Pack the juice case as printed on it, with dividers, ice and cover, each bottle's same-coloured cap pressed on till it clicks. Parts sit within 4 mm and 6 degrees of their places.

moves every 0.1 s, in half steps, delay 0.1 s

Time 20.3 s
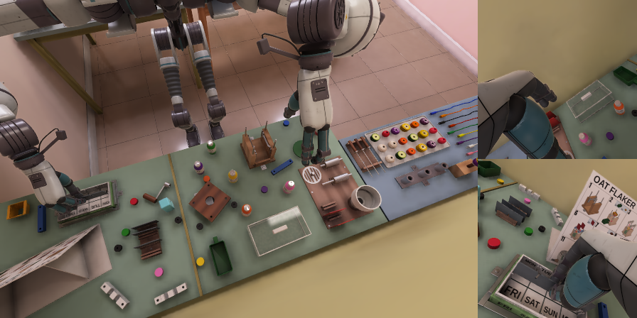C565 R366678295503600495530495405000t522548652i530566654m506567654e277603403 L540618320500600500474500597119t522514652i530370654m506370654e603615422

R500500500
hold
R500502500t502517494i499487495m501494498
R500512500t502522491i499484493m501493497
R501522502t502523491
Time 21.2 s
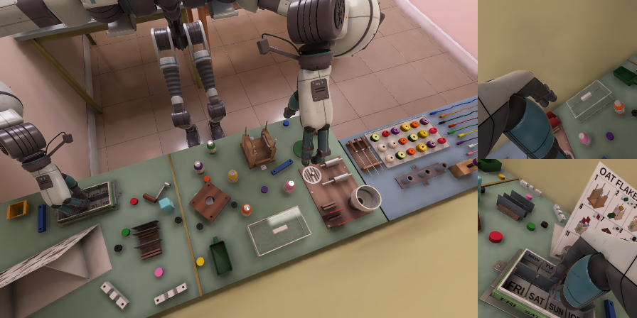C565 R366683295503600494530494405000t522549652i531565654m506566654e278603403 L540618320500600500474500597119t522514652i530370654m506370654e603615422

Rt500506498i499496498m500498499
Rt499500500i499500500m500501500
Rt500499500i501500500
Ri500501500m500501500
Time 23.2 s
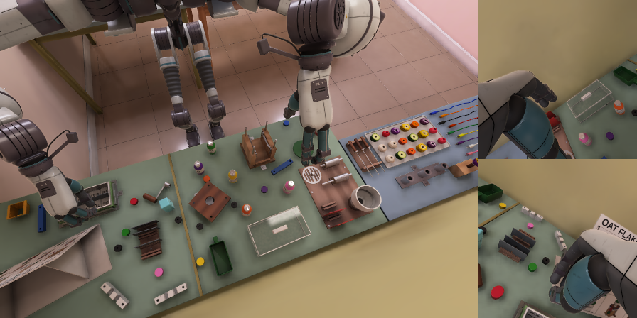C565 R390663284501600497530497405001t522549651i530569653m506571653e287605382 L540619320500600500474500597119t522514652i530370654m506370654e603615423

R604506449t499492503e574510401
R601518448501500502500e577510409
R593526451501500502500e577514419
R570540466t500499500
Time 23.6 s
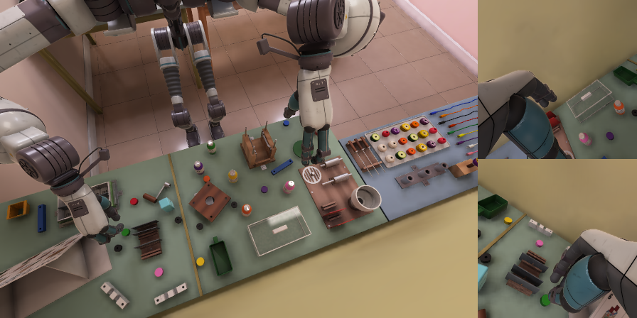C565 R412665272500600499529500404009t521543653i530573654m506573654e303607361 L540618320500600500474500597119t522514652i530370654m506370654e603615423

R542550479500500500500
R517534490
hold
R498500501
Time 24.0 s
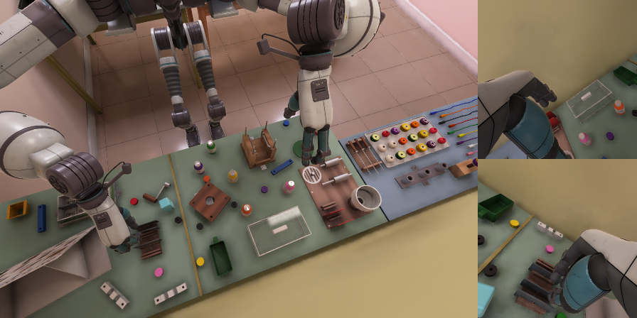C565 R420673268499600500529500404009t521543653i530573654m506573654e313611352 L540619320500600500474500597119t522514652i530370654m506370654e603615423

hold
R500504500
R498518497500502500500
R495534496
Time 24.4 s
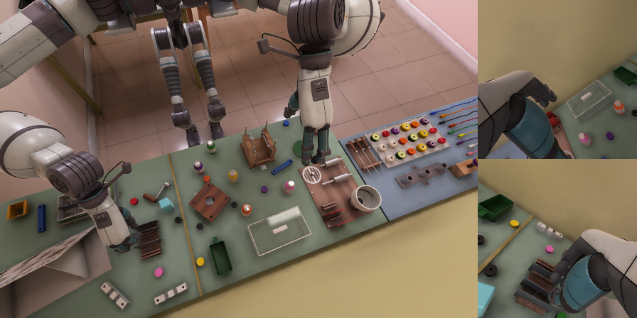C565 R420673268500600500529500404010t521543653i530573654m506573654e312612352 L540618320500600500474500597119t522514652i530370654m506370654e603615423

R496542498500502500500
R500540500t500502500i500499500m500499500e503508498
R500530500t500505500i500496500m500495500e503504498
R500516500
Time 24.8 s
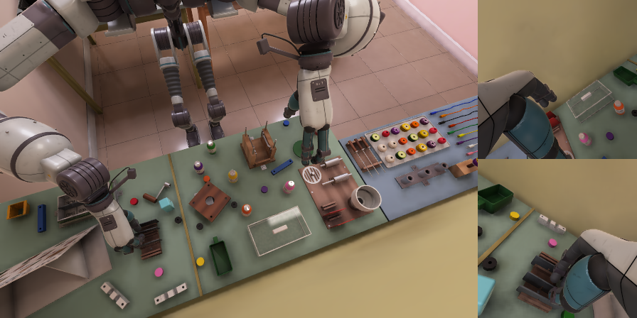C565 R419682268500600500528500404006t521546653i530573654m506572654e313614352 L540619320500600500474500597119t522514652i530370654m506370654e603615423

Rt500503500i500496500m500495500
Rt500499500i500496500m500499500
Ri500496500
Rt500499500m500499499
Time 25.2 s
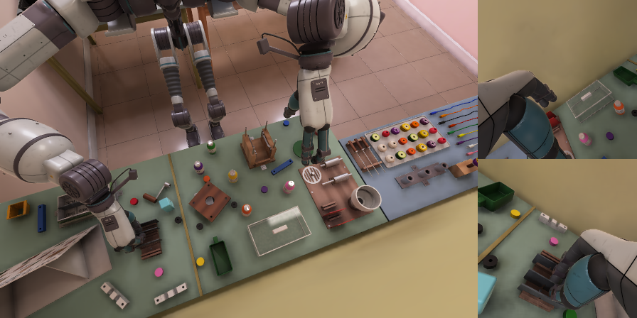C565 R419683268500600500528500404000t521548653i530568655m506569655e313615352 L540618320500600500474500597119t522514652i530370654m506370654e603615423

Rt500506499i500498499m500497499
R500496503t501512496i500494497m500495498
R498472501t502517494i500492496m500494497
R495446504498496501500t502515494i499491496
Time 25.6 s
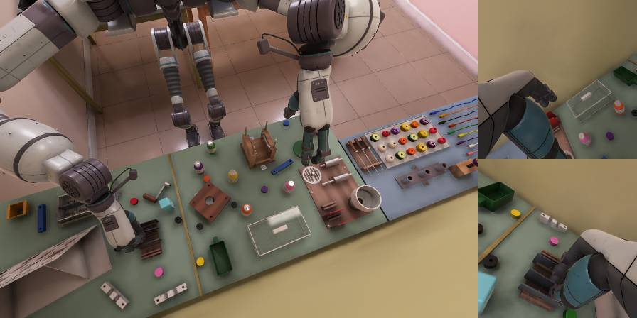C565 R419682268499600500528500404000t522549653i530567654m506567654e313615352 L540619320500600500474500597119t522514652i530370654m506370654e603615423

R485434511500482500500t501514495i499490496m501494498
R473438517500470500500
R465452520500464500500m501495498
R464468522500462500500
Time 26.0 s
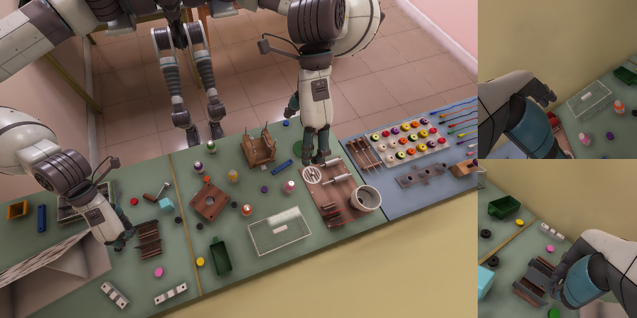C565 R415669271499600499542499409000t522550652i530567654m506567655e308610356 L540618320500600500474500597119t522514652i530370654m506370654e603615423

R464480522502462499500e466480535
R467486522502462499500
R465490523502462499500
R464492522502462499500
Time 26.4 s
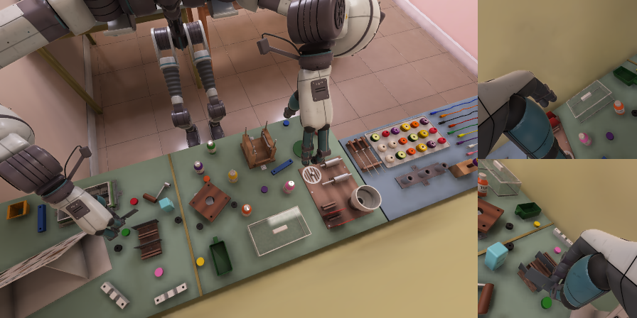C565 R408665275499600499566500425000t522550652i530567654m506567654e301607363 L540619320500600500474500597119t522514652i530370654m506370654e603615423

R464494522502462499500
R464498522502462499500
R465500523502462499500
R467500522503462500500
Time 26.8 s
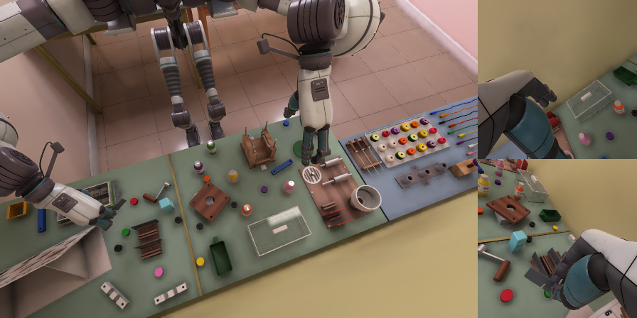C565 R400664280500600499584500446000t522550652i530567654m506567654e296606369 L540618320500600500474500597119t522514652i530370654m506370654e603615423

R465500520501462502500
R464502522501462502500
R465504523502462499500
R465504523502462499500e493498510
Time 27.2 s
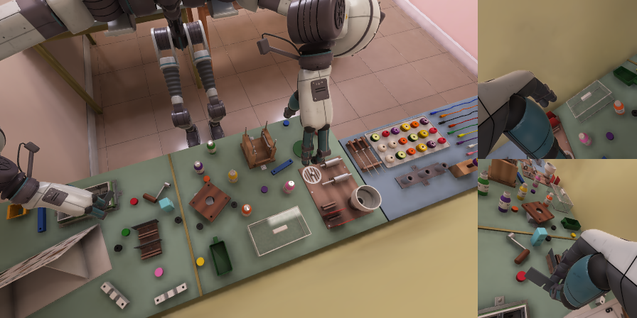C565 R393664285499600498596500472000t522550652i530567654m506567654e293607373 L540618320500600500474500597119t522514652i530370654m506370654e603615423

R464504522503462500500e496496505
R464506522501464502500e500496500
R467510522501462502500
R464512522503462500500
